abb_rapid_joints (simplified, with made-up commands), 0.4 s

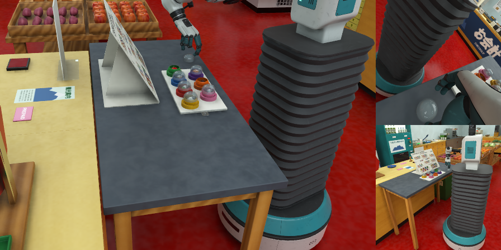R joints 2 62 106 100 -98 -88, 323 -380 869, 0 0 -100, -29 96 0, 62, tips 15 8 124, 24 85 125, 6 85 125, -10 40 66, -21 39 59. Torso joints 341. Base. Camera 1139 908 1463, -45 -70 -55, -86 51 5
MoveAbsJ [2.5,61.9,106.2,99.9,-97.8,-87.6], v10, fine, tool0;
g_MoveTo 61.9;
Set_thumb [15.0,8.2,124.5];
Set_index [23.6,85.3,125.4];
Set_middle [6.2,85.0,125.5];
Set_ring [-9.7,40.0,65.8];
Set_little [-21.1,38.7,59.3];
Set_torso [341.3];
Set_base [0.0,0.0,0.0];

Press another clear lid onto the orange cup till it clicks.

MoveAbsJ [2.6,55.9,103.2,93.7,-99.7,-90.4], v100, fine, tool0;
g_MoveTo 55.4;
Set_thumb [15.0,13.2,124.5];
Set_index [23.6,80.3,125.4];
Set_middle [6.2,80.0,125.5];
Set_ring [-9.8,40.1,65.8];
Set_little [-20.9,38.6,59.2];
